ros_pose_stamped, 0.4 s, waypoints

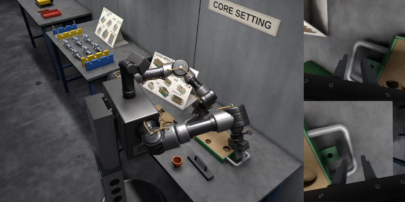R 572 -341 63, 8 -41 -91, 17 -89 42, 32. L 531 78 61, -8 41 -91, 18 -89 -42, 32. Base. Camera -272 -980 1269, 32 70 -64, 91 -42 -1
right_pose: {position: {x: 0.5715, y: -0.3411, z: 0.0632}, orientation: {x: 0.972, y: 0.090, z: 0.020, w: 0.215}}
right_gripper: {position: 0.0321}
left_pose: {position: {x: 0.5306, y: 0.0776, z: 0.0611}, orientation: {x: -0.972, y: -0.096, z: 0.020, w: 0.213}}
left_gripper: {position: 0.0322}
base: {forward: 0.0000, left: 0.0000, turn_left: 0.000}

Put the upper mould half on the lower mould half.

right_pose: {position: {x: 0.5774, y: -0.3532, z: 0.0257}, orientation: {x: 0.972, y: 0.096, z: 0.020, w: 0.215}}
right_gripper: {position: 0.0001}
left_pose: {position: {x: 0.5257, y: 0.0952, z: 0.0255}, orientation: {x: -0.972, y: -0.096, z: 0.020, w: 0.213}}
left_gripper: {position: 0.0002}
